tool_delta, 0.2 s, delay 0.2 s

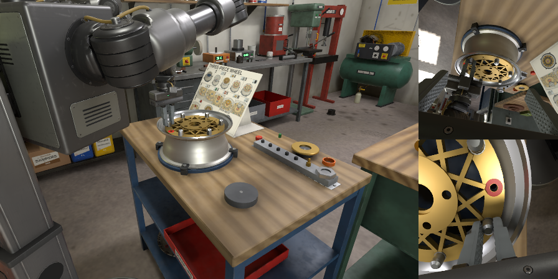R -155 341 874, 0 100 0, -78 0 -63, 16. L -269 171 1072, 44 77 -46, 72 0 69, 110. Base. Camera 477, 0 43 90, 100 1 0

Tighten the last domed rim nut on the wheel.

R500500500500500505510 L500500500 B500500500
